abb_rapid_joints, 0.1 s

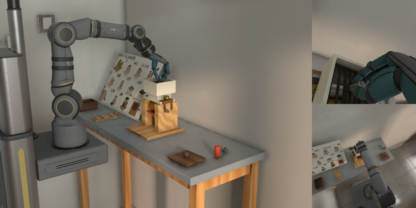R joints 32 -8 30 106 -14 48 34, 474 -24 235, -1 4 -100, 88 -47 -3, 7, tips 13 29 104, 20 48 106, 6 49 105. Torso joints 460. Base. Camera -492 -1412 610, 54 79 -28, 83 -56 -1
MoveAbsJ [31.7,-7.7,30.2,106.5,-13.9,48.3,34.3], vmax, fine, tool0;
g_MoveTo 7.0;
Set_thumb [12.8,28.9,104.3];
Set_index [20.3,48.1,105.7];
Set_middle [5.7,49.0,105.2];
Set_torso [460.3];
Set_base [0.0,0.0,0.0];

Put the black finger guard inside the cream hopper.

MoveAbsJ [32.7,-10.4,32.7,113.1,-18.8,41.5,39.8], vmax, fine, tool0;
g_MoveTo 0.0;
Set_thumb [13.6,36.6,102.1];
Set_index [19.8,44.8,104.2];
Set_middle [5.5,45.9,103.8];
Set_base [0.1,-0.1,0.0];
